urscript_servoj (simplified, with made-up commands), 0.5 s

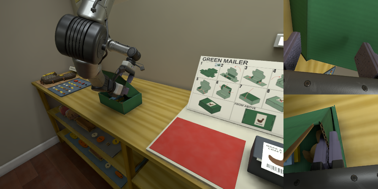R joints -43 24 -53 96 -102 -44 111, 23 -90 132, 79 23 -56, 25 -97 -4, 2. L joints 6 29 -73 104 56 -82 -8, 89 63 144, -61 -20 -76, -73 -24 64, 90. Torso joints 752. Base. Camera -263 -781 478, 44 78 -45, 85 -52 -7
right: servoj([-0.7523, 0.4276, -0.9239, 1.6732, -1.7757, -0.7653, 1.9296])
right: rq_move(250)
left: servoj([0.1123, 0.5100, -1.2678, 1.8187, 0.9691, -1.4262, -0.1424])
left: rq_move(10)
set_torso([0.752])
set_base([0.000, 0.000, 0.0000])

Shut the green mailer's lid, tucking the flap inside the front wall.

right: servoj([-0.7625, 0.4559, -0.9280, 1.6904, -1.7898, -0.7554, 1.8835])
right: rq_move(188)
left: servoj([0.1139, 0.4306, -1.2826, 1.7007, 0.9759, -1.4020, -0.1852])
set_base([0.000, 0.000, -0.0001])
